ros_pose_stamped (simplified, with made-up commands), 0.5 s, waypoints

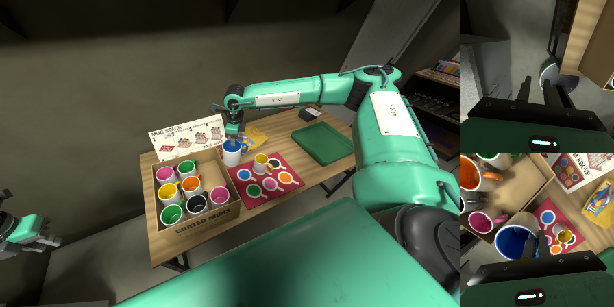R 576 -225 330, 2 0 -100, 83 -55 2, 7. L 408 405 311, 0 0 -100, 1 -100 0, 26. Base. Head -22 48. Camera 128 -29 799, 62 -25 -75, -37 -93 0
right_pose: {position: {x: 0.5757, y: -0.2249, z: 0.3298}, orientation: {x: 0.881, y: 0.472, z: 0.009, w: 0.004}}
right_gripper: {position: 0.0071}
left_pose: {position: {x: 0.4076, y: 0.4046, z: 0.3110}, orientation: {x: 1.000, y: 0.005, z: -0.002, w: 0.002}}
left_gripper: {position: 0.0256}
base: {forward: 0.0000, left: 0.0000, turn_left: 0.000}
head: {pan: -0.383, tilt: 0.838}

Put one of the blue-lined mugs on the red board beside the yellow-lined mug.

right_pose: {position: {x: 0.5832, y: -0.2932, z: 0.3124}, orientation: {x: 0.953, y: 0.303, z: 0.007, w: 0.004}}
right_gripper: {position: 0.0001}
left_pose: {position: {x: 0.4075, y: 0.4047, z: 0.3108}, orientation: {x: 1.000, y: 0.005, z: -0.002, w: 0.001}}
base: {forward: 0.0000, left: 0.0001, turn_left: 0.000}
